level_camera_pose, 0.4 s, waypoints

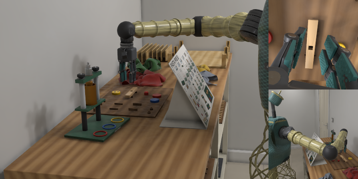R -50 535 2086, 0 100 -1, -90 0 44, 38. Base. Camera 643, -1 27 96, 100 4 0
R488634771500600499410500544038 B500500500

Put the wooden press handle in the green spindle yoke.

R491644782500600500403500525038
